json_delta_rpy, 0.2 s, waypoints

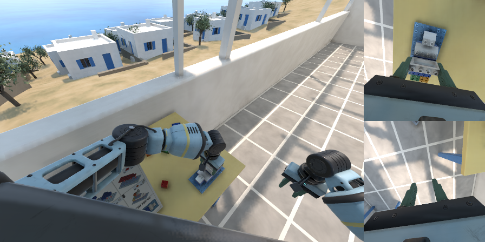R 388 -370 142, 1 0 -100, 61 79 1, 40. L 455 -54 86, 1 -1 -100, 61 79 -1, 63. Base. Head 10 44. Camera 108 15 717, 71 13 -69, 18 -98 0

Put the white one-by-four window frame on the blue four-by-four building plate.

{"right": {"position": {"x": 0.0, "y": -0.1, "z": 0.1}}, "left": {"position": {"x": 0.0, "y": 0.5, "z": -4.0}, "grip": 0.48}, "base": {"forward": -0.1, "left": 0.1, "turn_left": 0.0}}
